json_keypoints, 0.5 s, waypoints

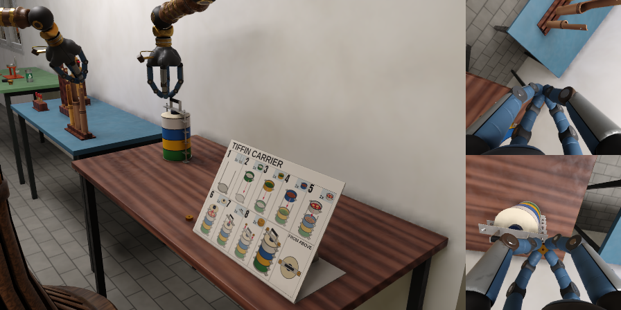R 709 61 245, 0 0 -100, 77 64 0, 14, tips 0 -18 177, 17 0 178, 0 16 178, -17 -1 177. L 556 395 293, 54 18 -82, 17 93 32, 0, tips 0 9 181, 12 -1 182, -1 -10 181, -15 0 180. Base. Camera -442 -1136 581, 75 57 -34, 60 -80 0
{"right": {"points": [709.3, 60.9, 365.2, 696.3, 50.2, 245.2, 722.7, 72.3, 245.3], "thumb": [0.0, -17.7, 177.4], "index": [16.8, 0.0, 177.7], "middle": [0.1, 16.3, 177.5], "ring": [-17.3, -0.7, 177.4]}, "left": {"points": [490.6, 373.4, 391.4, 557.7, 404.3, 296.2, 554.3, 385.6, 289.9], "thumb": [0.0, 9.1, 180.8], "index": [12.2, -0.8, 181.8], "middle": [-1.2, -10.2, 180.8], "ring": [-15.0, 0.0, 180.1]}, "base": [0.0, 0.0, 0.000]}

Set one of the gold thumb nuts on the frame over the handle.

{"right": {"points": [708.6, 60.6, 360.0, 701.6, 54.7, 239.9, 716.9, 67.6, 240.1], "thumb": [2.0, 2.3, 164.4], "index": [-13.2, -2.0, 156.7], "middle": [2.0, -10.7, 159.5], "ring": [8.8, -0.2, 160.3]}, "left": {"points": [490.4, 373.7, 391.2, 557.4, 404.5, 296.1, 554.1, 385.8, 289.7], "thumb": [0.0, 4.6, 177.7], "index": [2.1, -0.6, 176.9], "middle": [0.1, -2.4, 177.0], "ring": [-6.3, -0.5, 176.6]}, "base": [0.0, 0.1, 0.000]}
